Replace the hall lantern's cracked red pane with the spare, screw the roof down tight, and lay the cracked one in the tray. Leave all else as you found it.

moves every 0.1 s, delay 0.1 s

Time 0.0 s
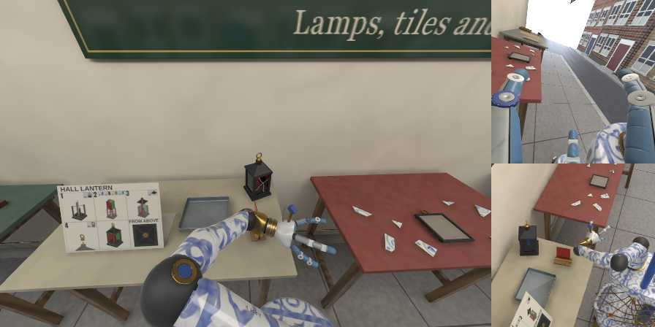C536 R560630318595507469468516406142t500418647i571541647m429541647e470584274

hold
R500494500497497501500t500506500i495497500m505497500
R500484499493492504500t500512500i490494500m510494500
R500484498493492504500t500511500i490494500m510494500
Rt500509499i491495499m509495499
Rt500506500i491495500m509495500
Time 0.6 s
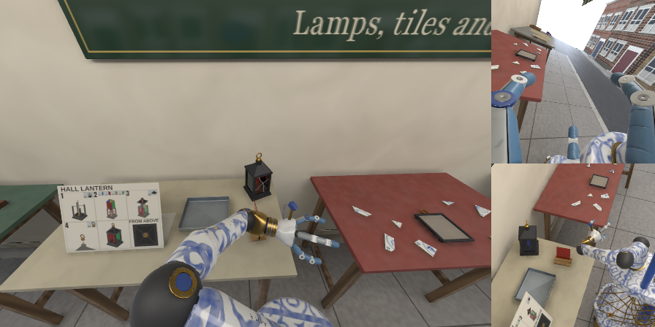C536 R559625318597509477477507403124t500430647i560535647m440535647e472577269

Rt500505500i490495500m510495500
Rt500506500i490494500m510494500
R500500500500499500500t500507500i490494500m510494500
R500498500t500508500i490494500m510494500
R500492500t500508500i490494500m510494500e500493500
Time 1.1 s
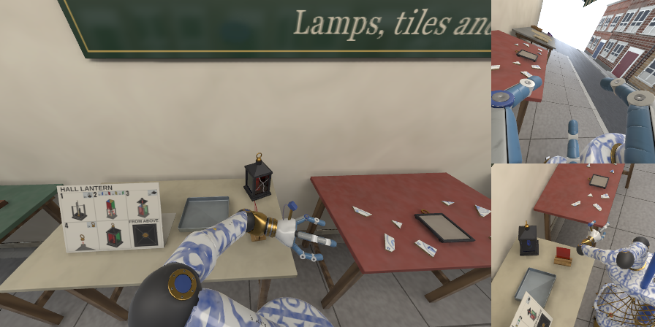C536 R559625318597509478477507403095t500440647i546527647m454527647e472577268

R501484500t500508500i490494500m510494500e499485501
R501478500t500508500i490494500m510494500e500479501
R500474500t500508500i489494500m511494500e502476499
R500475500t500511500i490494500m510494500e501477499
R500478500t500512500i495497500m505497500e500479500
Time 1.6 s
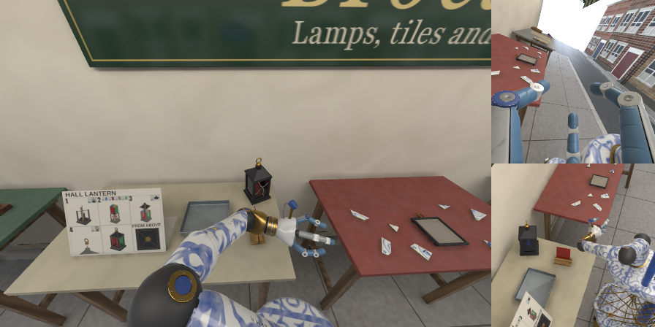C536 R559623318597509478477507403063t500453647i531518647m469518647e472577267

R500479500t500512500i497498500m503498500e500480501
R500481500t500506499i497498499m503498499e499481501
R500486500t500510497i485491494m515491494e498484503
Rt500503500i499500500m501500500
Rt500503501i503502501m497502501
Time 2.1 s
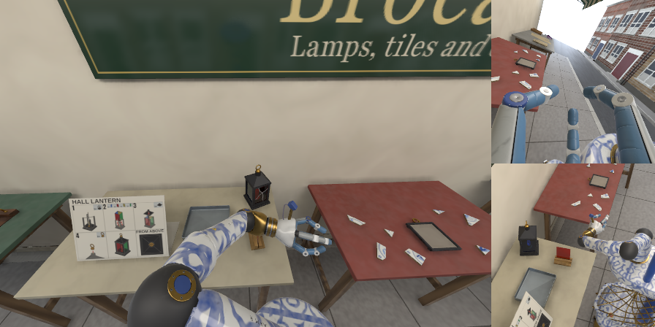C536 R559625318597509478477507403034t500470645i519511644m481511644e472577268

Rt500503500i499499500m501499500
Rt500501501i503502501m497502501
hold
hold
B501504497
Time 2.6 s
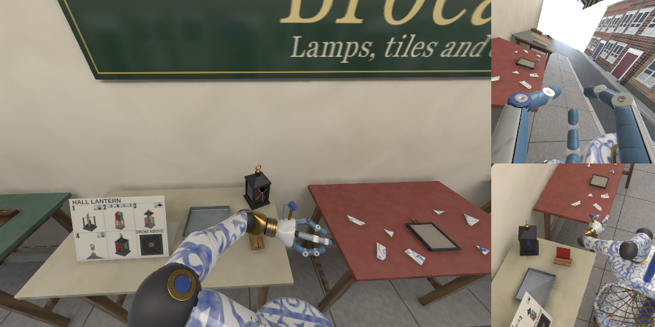C536 R559625318597509478477507403042t500470647i525514646m475514646e472577268

B502510493
B503517488
Ri501500500m499500500 B504523484
B506529480
B507534476
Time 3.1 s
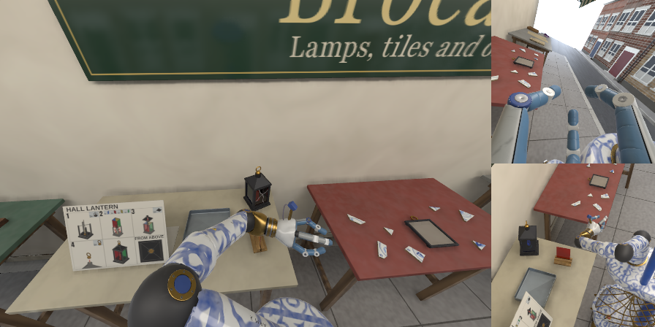C536 R559625318597509478477507403044t500470647i526515647m474515647e472577268

B508539472
B509544469
B510547467
B511549465
B511551464
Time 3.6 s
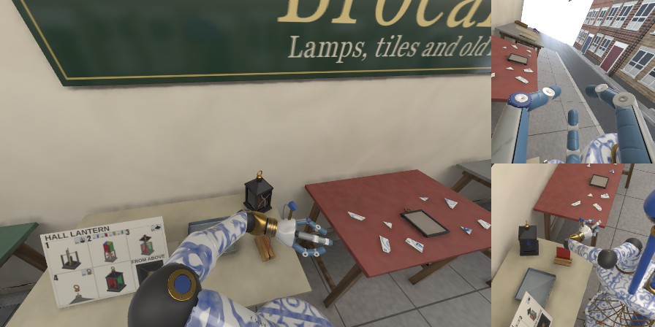C536 R560625318597509478477507403044t500470647i526515647m474515647e474577266

B511552463
B512552463
B511551464
B510549465
B510546467
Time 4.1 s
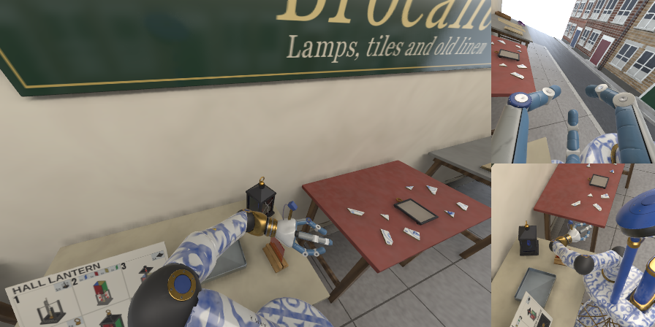C536 R559625318597509478477507403044t500470647i526515647m474515647e474577266

B510543470
B508539473
B507534476
B506528480
B504522485
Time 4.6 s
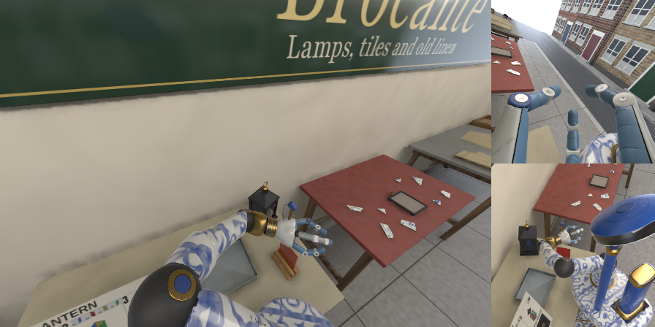C536 R560625318597509478477507403044t500470647i526515647m474515647e474577267

B503516489
B502509494
hold
hold
hold
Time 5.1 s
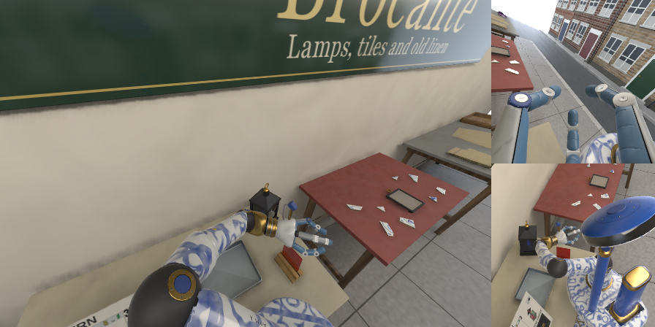C536 R559625318597509478477507403044t500470647i526515647m474515647e472577268

hold
hold
hold
hold
R499498501503500501500
R498494504509499502500
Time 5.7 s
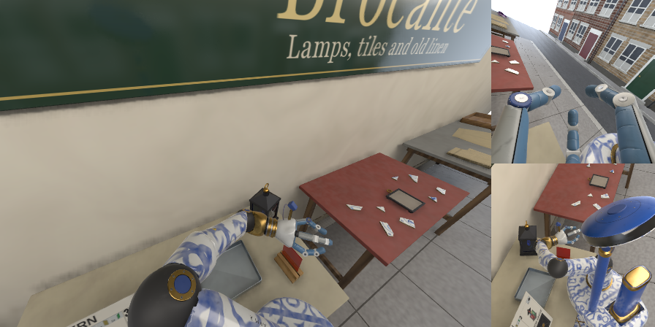C536 R559624318597510478477508403044t500470647i526515647m474515647e472577267

R497490507517499503500e506487490
R495486510524499505500e511481486
R495482512531499508500e515476481
R495478514537501510500e519472478
R497474515542504513500e525469477
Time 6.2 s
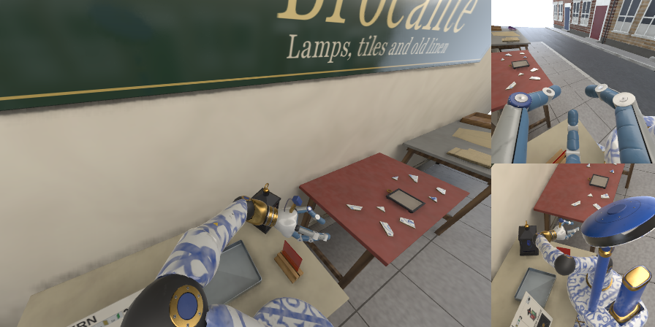C536 R556616324594531489474551418044t500470647i526515647m474515647e479565259

R500472516546507516500e532467476
R504471516549512519500e539466476
R510472517550517523500e545467480
R516475519549522526500e551468484
R517481519547527529500e555472490
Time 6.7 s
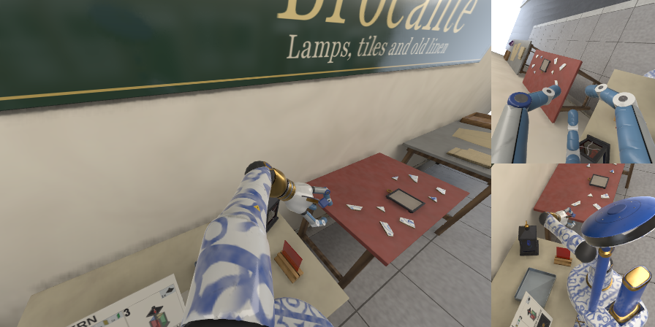C536 R559602334574567512433574497044t500470647i526515647m474515647e502547247

R512488521543531532500e554477494
R507494524538535534500e553482501
R501499529533536535500e551486507
R492504536528535535500e547491513
R482508540523533534500e541494520
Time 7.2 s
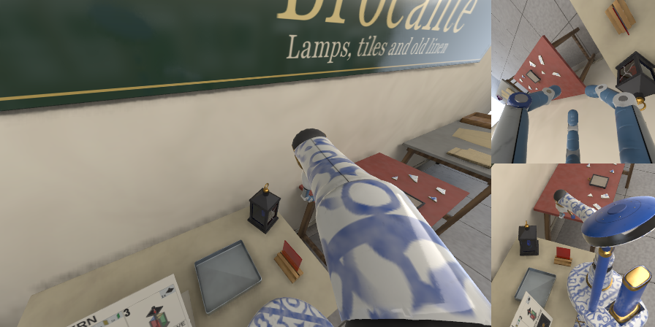C536 R560600350535588531435499576044t500470647i526515647m474515647e531537250

R476513542518532533500e534498525
R474517541514532532500
R473521539509532529500
R473523536505531526500e512505535
R472525534503530523500e501506534
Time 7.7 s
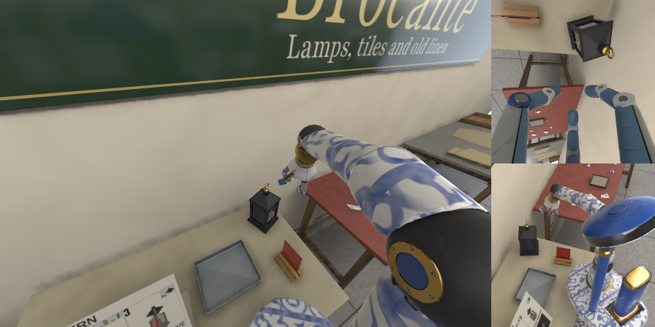C536 R547608370508592538496462592044t500470647i526515647m474515647e544538263

R470526530502529520500e496508533
R473525526501526516500e494509528
R476522521501522513500e491508524
R478519517500519511500e490507520
R481516513500515508500e490506516
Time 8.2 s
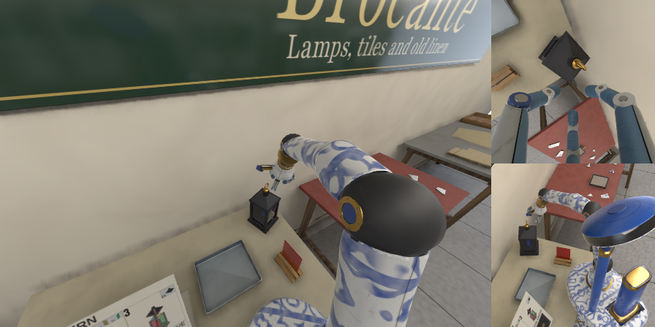C536 R531623385496593537555470578044t500470647i526515647m474515647e541543283

R485512510501512506500e491505511
R490509507501508504500e493504507
R495505504500505502500
hold
R499499500
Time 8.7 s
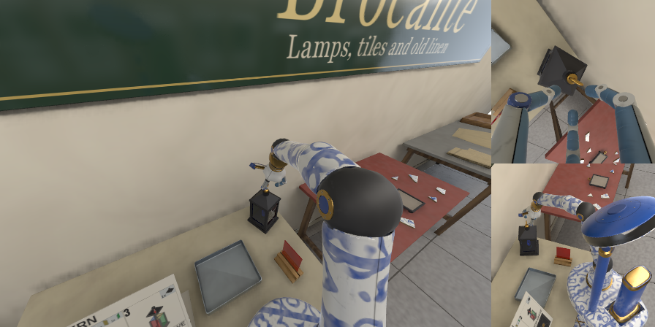C536 R526628388496593538567475570044t500470647i526515647m474515647e538545288

hold
hold
R500500502496500500500
R499501505491500500500
R497503511489500499500
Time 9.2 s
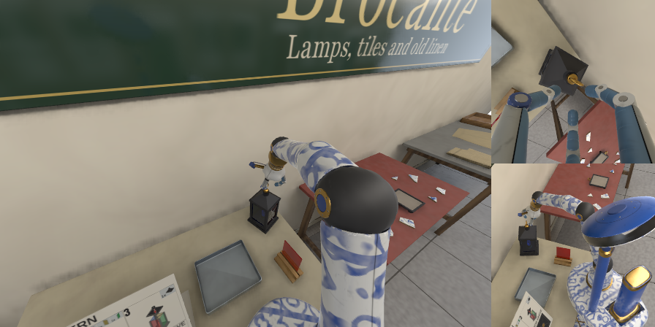C536 R526627389496594534567477571044t500470647i526515647m474515647e538546289

R496504514488500499500
R496506514487500499500
R496508513487500499500
R497510509487500498500
R499512504488500498500
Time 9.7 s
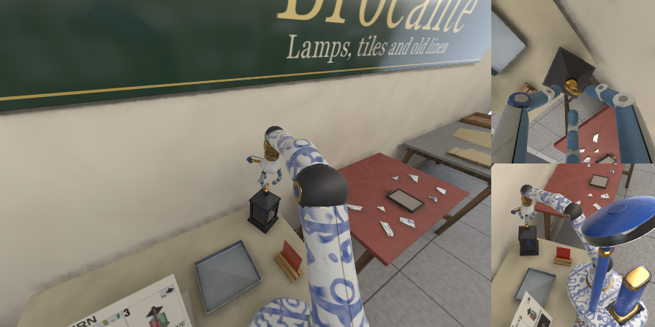C536 R524631395498599511566493574044t500470647i526515647m474515647e536558306

R500514501492500499500
R500515500
R500516500
R500517500
R500517500
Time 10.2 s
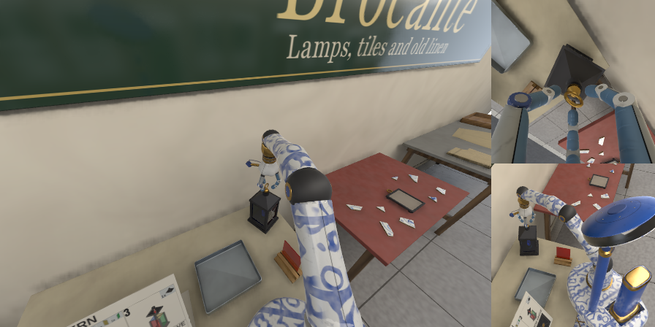C536 R524639395500600501566500575044t500470647i526515647m474515647e534566315

R500514500
R500507500
R500502499
hold
hold
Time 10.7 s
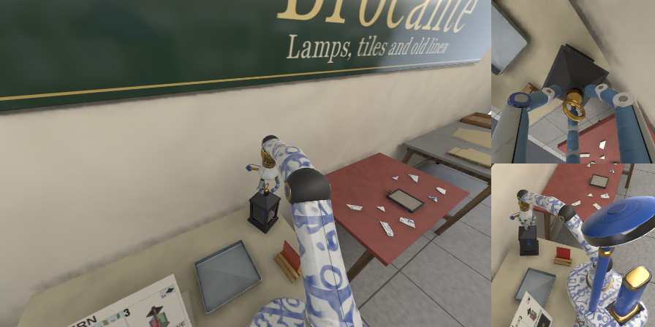C536 R524644395500600501566500575044t500470647i526515647m474515647e534567315

R501499501500501500500t500504499i497499500m503499500
R501498501499502501500t500510499i493496500m507496500
R501499500499500501500t500513500i490494500m510494500
R500500500500498500500t500504500i497498500m503498500
Rt500508497i488493495m512493495
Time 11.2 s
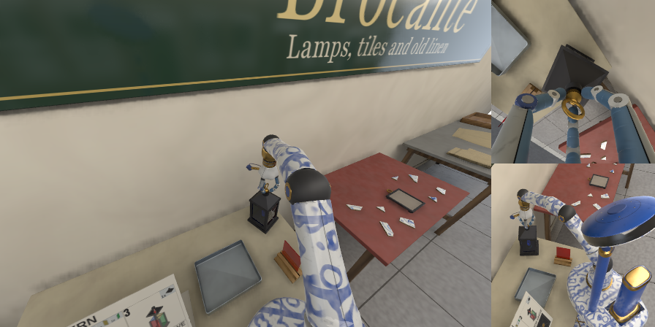C536 R524644395499600500566501575026t500480647i519510647m481511647e535567316

Rt500519490i476486485m524486485
Rt500529483i466481474m534481474
Rt500530480i464480470m535481471
Rt500525485i469483477m529484478
R501499500500496500500t500519490i475487484m523487485
R501499500500477500500t500521488i473485481m525486482
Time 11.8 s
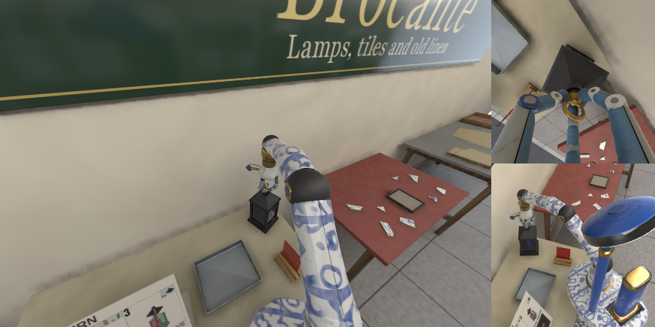C536 R524644395499600500566500576018t500483645i516508645m486508645e535567316

R501499500500457500500t500520489i474485482m524487484
R501499500500448500500t500519490i476484484m524489485
R500499500500446500500t500521488i474482481m528489482
R500499500500446500500t500524486i471480477m530487479
R500499500500450500500t500525485i470479476m532487478
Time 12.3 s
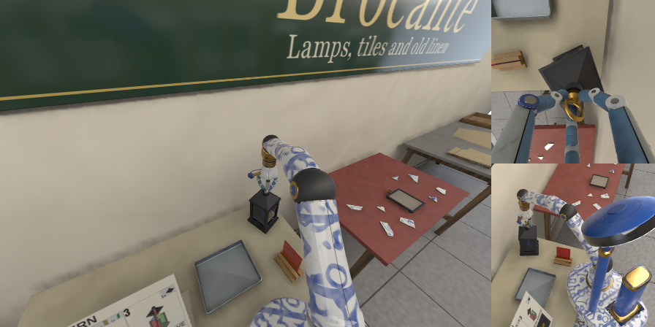C536 R524644395499600500497500600018t500483645i515510645m485506645e538568316

R500499500500468500500i471479476
Rm531488478
Rt500522487i474480479m529489481
Rt500516492i480484486m522494488
hold
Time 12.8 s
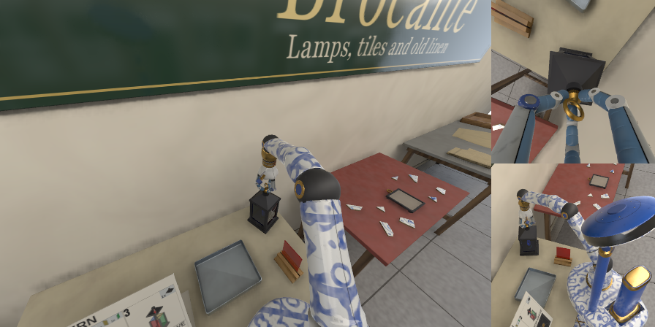C536 R524644395499600500451500587018t500484645i515510645m485506645e541568317

Ri480484486
R499499499
hold
Rt500518491i479483485m524493487
Rt500520489i476482482m526491484
Rt500522487i473480479m529490481
Rt500523487m530489480
Rt500512494i485489491m516494492
Rt500499500i499500500m500500501
Ri501500500m499500500
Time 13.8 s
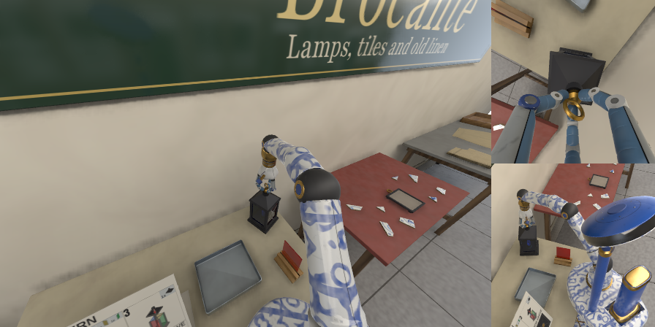C536 R524644395499600500451500587019t500483645i516510645m485507645e540568316

Rt500499500i501500500m499501500
Rt500499500i502500500m499501499
Rt500498500i502501500m499502500
Rt500490500i508504500m493506500
Rt500484500i513507500m486510500
Rt500481501i516509501m483511501
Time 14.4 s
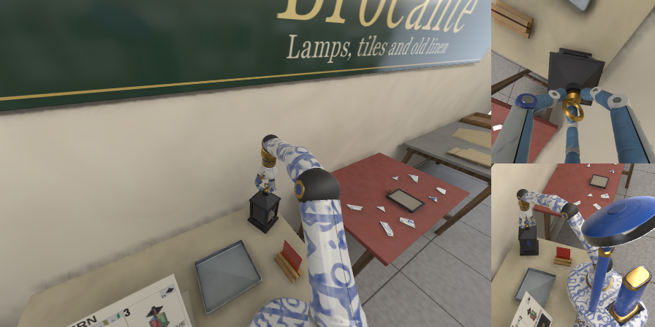C536 R524644395499600500451500587033t500475646i521512646m479511646e540568316

Rt500482501i517510501m483510501
Rt500482500i517510500m484509500
Rt500482500i517510500m484509500
Rt500483500i516509500m484509500
hold
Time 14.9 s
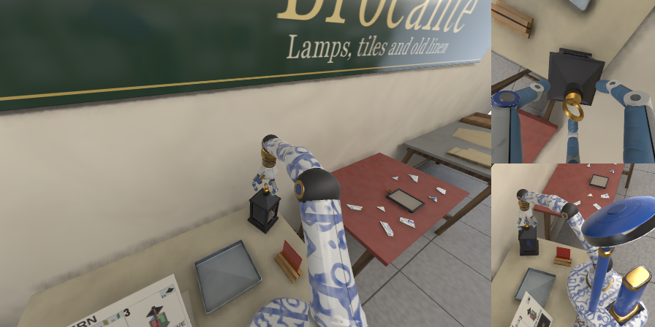C536 R524644395499600500451500587091t500446647i546527647m454526647e541568317

Rt500494500
hold
hold
hold
R499497502502500501500
R497493505504500501500
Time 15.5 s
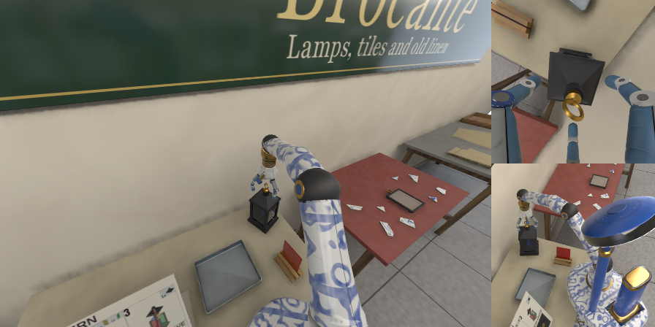C536 R524644395499600500451500587109t500437647i554531647m445531647e540568317

R496490507506500501500
R494488511508500501500
R494488519508500501500
R495488531508500501500
R495492533506500500500
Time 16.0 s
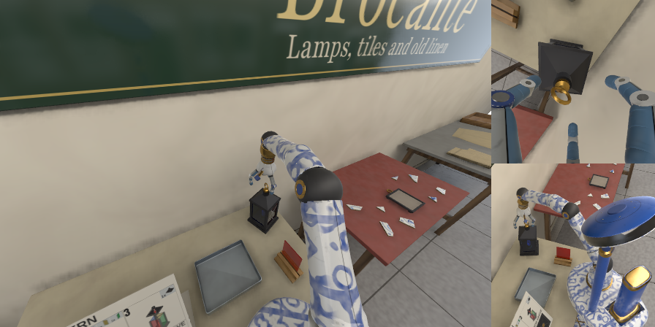C536 R521638403497599513451487586110t500437647i554531647m445531647e539569317

R492496525
R487499513502500500500
R484500505
R485500497
R486500489
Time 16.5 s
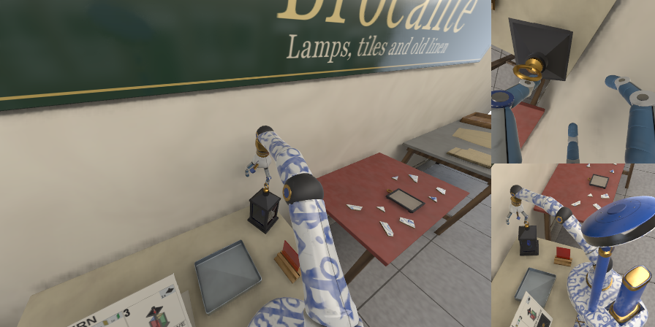C536 R516636412497598517451484586110t500436647i554531647m445531647e535576322

R493500483500501501500
R503499482t500497499
R512500487t500496499
R517500493t500495499
R517500502t500495499
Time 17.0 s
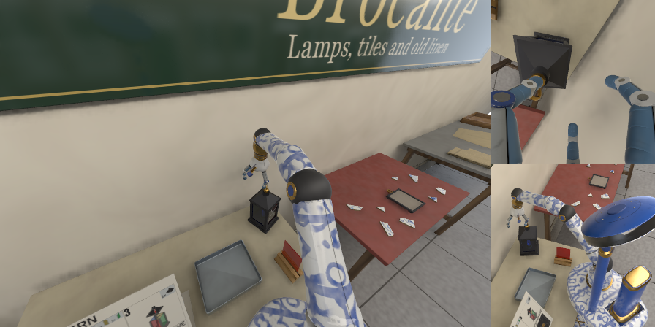C536 R514636406497598518452483586108t500440647i554531647m445531647e537568316

R515500510
R508500515t500497500
R500500516500500499500t500499500
R491500512
R485501506t500505501
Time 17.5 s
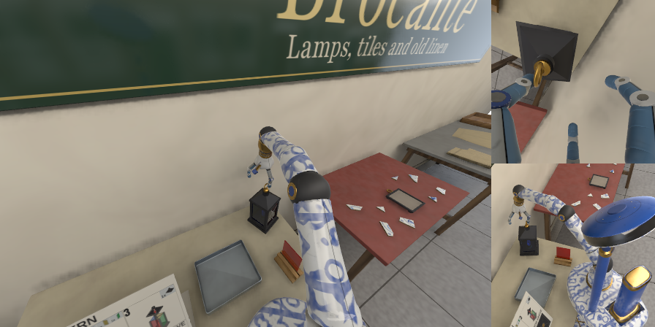C536 R518636412497599517452484586114t500431645i554531647m445531647e536575322

R484500499t500507501
R484500490t500508502
R490500483t500505501
R500502481500502501500
R511500486t500497500
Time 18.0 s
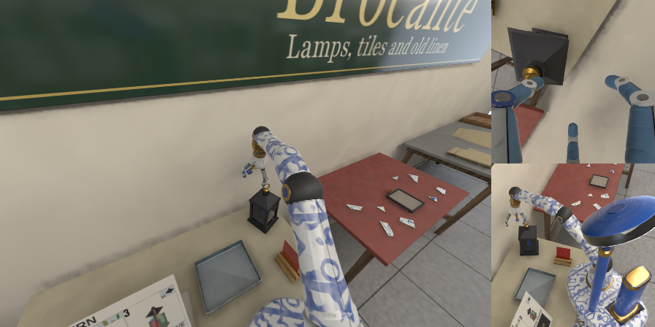C536 R513636409497599517451484586106t500442647i554531647m445531647e535572319

R517500493t500495499
R517500501t500494499
R515500509t500494499
R509500515t500495499
R501500517500500500500
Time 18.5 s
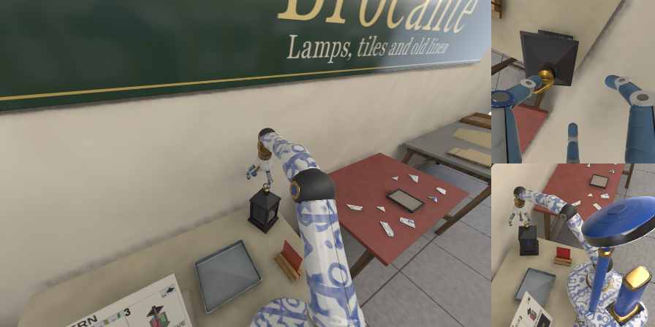C536 R519636408497598517453483587110t500437647i554531647m445531647e538569318

R492501513t500501500
R486501507t500504501
R484500499t500507502
R484500490t500508502
R489500483t500506501
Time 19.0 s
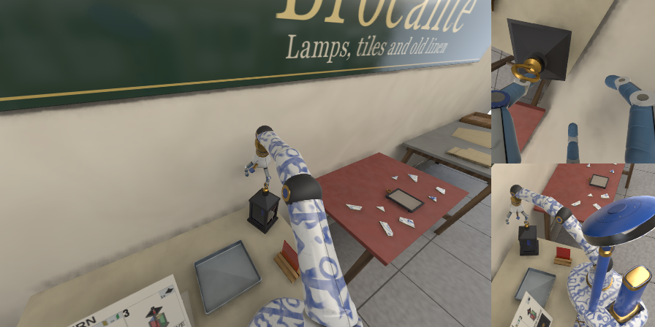C536 R515636412497598517452484586111t500435646i554531647m445531647e534575321

R498502482t500503500
R507503485t500498500
R514504490500503501500t500491499
R516504497t500484499
R514504505t500481499
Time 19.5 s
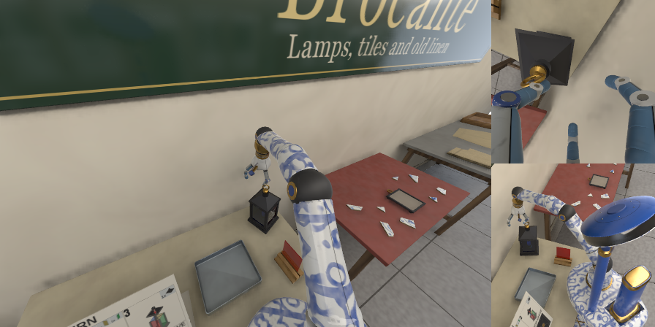C536 R516635406497599517452484586100t500452647i554531647m445531647e537568316

R508504511t500479498
R500503513t500479497
R491502510t500483497
R485500506
R483500498t500498500
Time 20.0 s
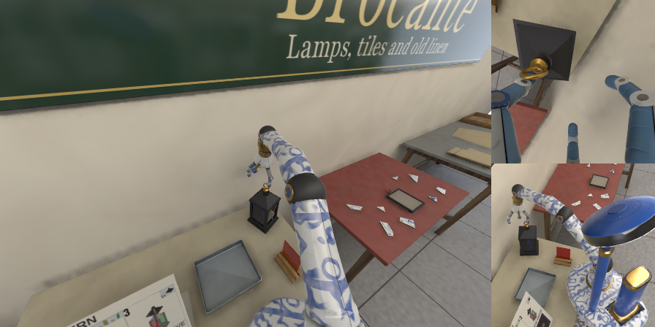C536 R518636413497599517453484587116t500428645i554531647m445531647e535577322

R484500489t500501500
R490500483t500503501
R498502482t500505501
R506503485t500503501
R513502491t500501500
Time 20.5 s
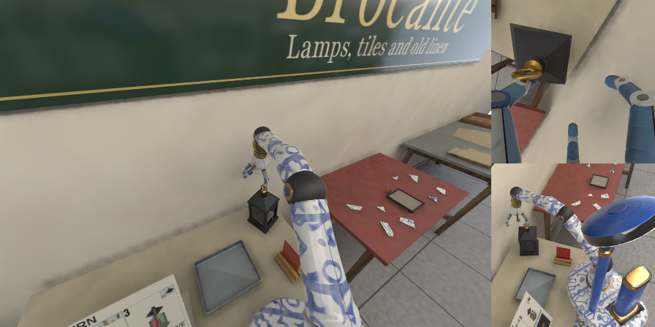C536 R514636407497599517452484586111t500435646i554531647m445531647e536569317

R514500497
R509499501t500501500
R509500499500502500500t500502500
R511500492
R510499489
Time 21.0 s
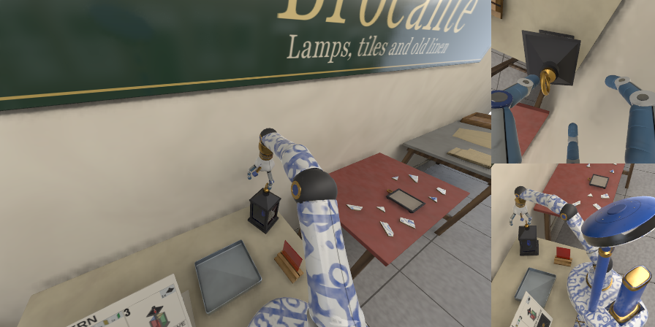C536 R520636406497598517454483587111t500436646i554531647m445531647e539567316

R505499493
hold
hold
hold
R500501497498500500500t500506500i496498500m505498500
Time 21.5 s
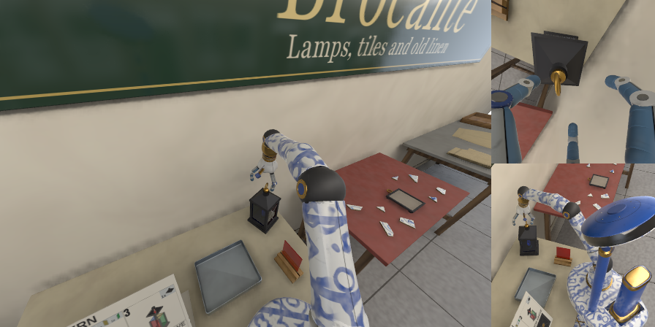C536 R523636403497598517454483587110t500436646i554531647m445531647e540564313

R501502495497500499500t500511500i491495500m510495500
R501504493496500499500t500511500i490494500m510494500
R501505491495500499500t500508500i490494500m510494500
R501506491494500499500t500505500i490494500m510494500
R502507491494500500500t500504500i490494500m510494500
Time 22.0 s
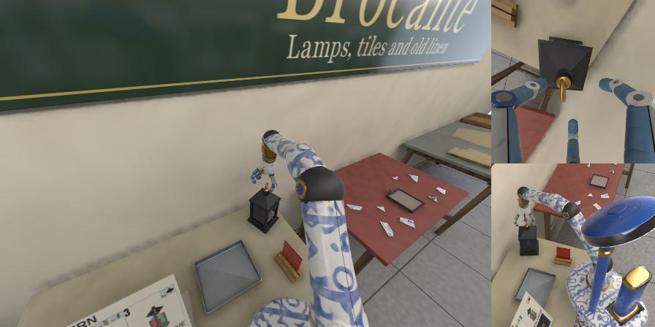C536 R523638400498599510454490588084t500449646i543525647m457525647e540565314

R502507492494500500500t500505500i490494500m510494500
R501506493495500499500t500509500i489494500m511494500
R500505495496500499500t500512500i490495500m510495500
R501505496t500512501i495497500m505497500
R501504498499500500500t500511500i497498500m503498500
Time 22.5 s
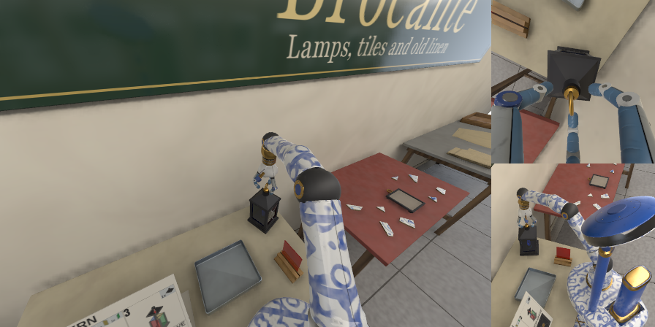C536 R524641396499600501454498589053t500461646i528516647m472516647e540567316

R500502498499500500500t500507498i488493496m512493496
R500502499t500502500i499499500m501499500
Rt500505499i494497498m506497498
Rt500501501i505503501m495503501
Rm496502501
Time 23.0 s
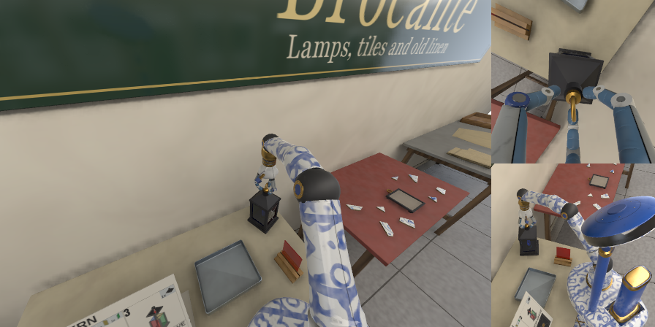C536 R524643395499600500454499589037t500471646i522513645m478513645e540567316

Ri504502501
Rt500499500
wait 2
Rt500505500i496498500m504498500
R500500500
Rm504498500
